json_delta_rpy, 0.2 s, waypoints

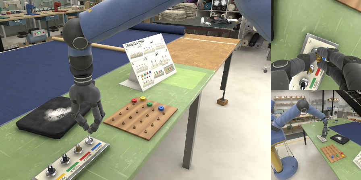R 759 -563 949, 0 -1 -100, -99 -11 0, 0, tips 0 -10 177, 15 11 178, -15 13 178. Base. Camera 358 16 1422, 31 -85 -43, -94 -35 0

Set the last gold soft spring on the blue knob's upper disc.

{"arm": {"position": {"x": 2.3, "y": 8.1, "z": -4.0}, "rotation": {"roll": 0.7, "pitch": -0.2, "yaw": -3.5}, "thumb": {"thumb_x": 0.0, "thumb_y": 3.1, "thumb_z": -1.2}, "index": {"index_x": 0.0, "index_y": -0.1, "index_z": 0.4}, "middle": {"middle_x": 0.0, "middle_y": -3.4, "middle_z": -1.5}}, "base": {"forward": 0.1, "left": 0.1, "turn_left": 0.0}}
